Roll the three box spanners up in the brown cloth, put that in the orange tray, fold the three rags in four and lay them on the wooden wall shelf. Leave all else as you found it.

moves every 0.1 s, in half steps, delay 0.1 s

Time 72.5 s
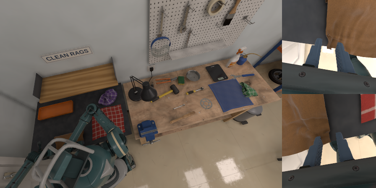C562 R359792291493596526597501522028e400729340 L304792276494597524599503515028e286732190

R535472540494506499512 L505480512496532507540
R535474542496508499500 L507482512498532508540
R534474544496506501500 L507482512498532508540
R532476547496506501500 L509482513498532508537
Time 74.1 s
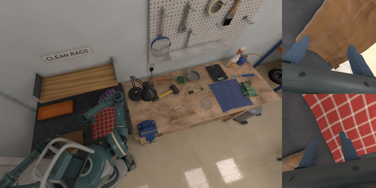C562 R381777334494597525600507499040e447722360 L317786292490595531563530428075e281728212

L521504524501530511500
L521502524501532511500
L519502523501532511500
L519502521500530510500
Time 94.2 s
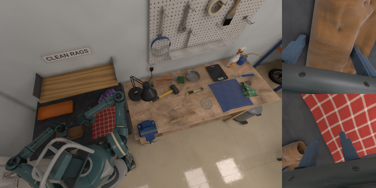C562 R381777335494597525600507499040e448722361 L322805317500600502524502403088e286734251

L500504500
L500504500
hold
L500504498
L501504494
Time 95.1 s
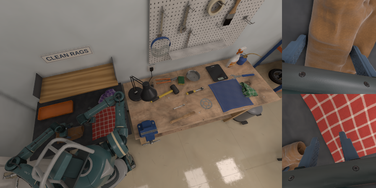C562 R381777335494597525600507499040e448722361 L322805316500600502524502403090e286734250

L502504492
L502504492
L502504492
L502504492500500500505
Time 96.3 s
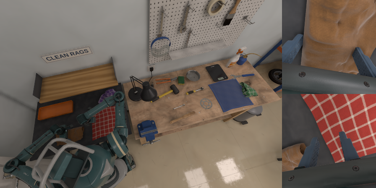C562 R381777335494597525600507499040e448722361 L323805311500600502524502403097e285734247

hold
hold
L500498500
L500494500
L500486500500502502500
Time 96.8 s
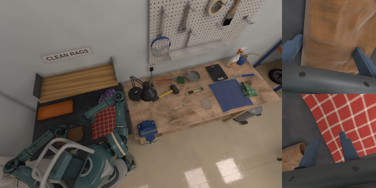C562 R381777335494597525600507499040e448722361 L323805311500600502524502403097e285734247

L500478502498502501483
L499474504498500500500
L499476506498500500500
L497486512498500500500
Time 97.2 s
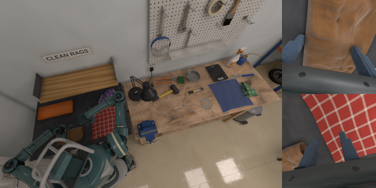C562 R381777335494597525600507499040e448722361 L323801311499600501524501403088e285732247

L496496517
L497508514
L498518508
L500524502
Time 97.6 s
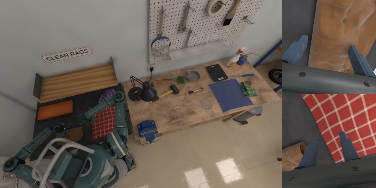C562 R381777335494597525600507499040e448722361 L322800314500600500524500403080e286733250

L500526500
L500520500
L500512500
hold
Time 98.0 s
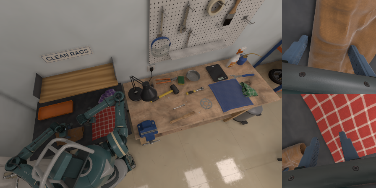C562 R381777335494597525600507499040e448722361 L322805315500600500524500403080e286735250

L500502500
hold
hold
L500498500500500500497
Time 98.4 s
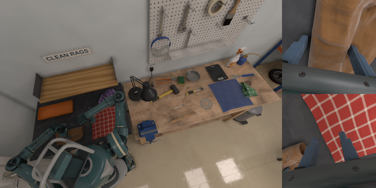C562 R381777335494597525600507499040e448722361 L322805315500600500524500403080e286735250

L500496500
L500496500500500500497
L500498500500500500497
L500500500500500500497
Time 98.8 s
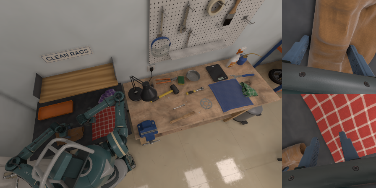C562 R381777335494597525600507499040e448722361 L322805315500600500524500403074e286735250

L500500500500500500497
L500500500500500500497
L500500500500500500497
L500500500500500500497
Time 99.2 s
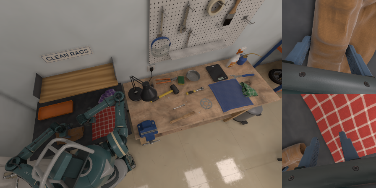C562 R381777335494597525600507499040e448722361 L322805315500600500524500403070e286735250

L500500500500500500497
L500500500500500500497
hold
hold
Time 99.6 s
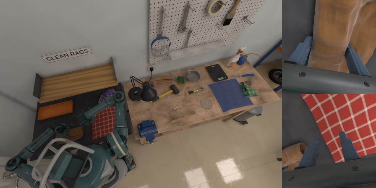C562 R381777335494597525600507499040e448722361 L322805315500600500524500403064e286735250

L500500500500500500497
hold
L500500500500500500497
hold
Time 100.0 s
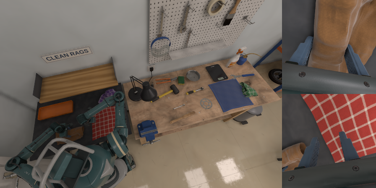C562 R381777335494597525600507499040e448722361 L322805315500600500524500403058e286735250

L500502500500500500497
hold
L500500500500500500497
hold
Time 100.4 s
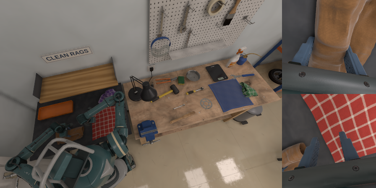C562 R381777335494597525600507499040e448722361 L322805315500600500524500403054e286735250

L500500500500500500497
hold
L500502500500500500497
hold
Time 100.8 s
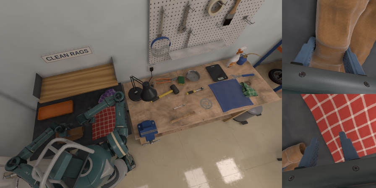C562 R381777335494597525600507499040e448722361 L322805315500600500524500403050e286735250

L500502500500500500497
hold
L500502500500500500497
hold
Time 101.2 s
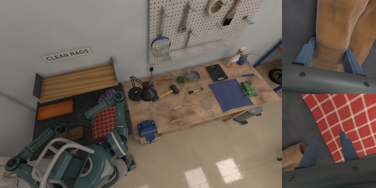C562 R381777335494597525600507499040e448722361 L322804315500600500524500403049e286735250

L500502500500500500497
hold
L500502500500500500497
hold
L500504500500500500497
hold
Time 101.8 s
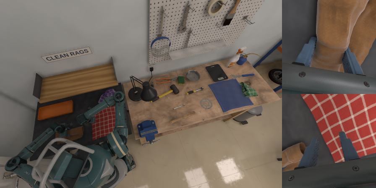C562 R381777335494597525600507499040e448722361 L322804315500600500524500403049e286735250

hold
L498498500
L498492501
L498482501500500500497
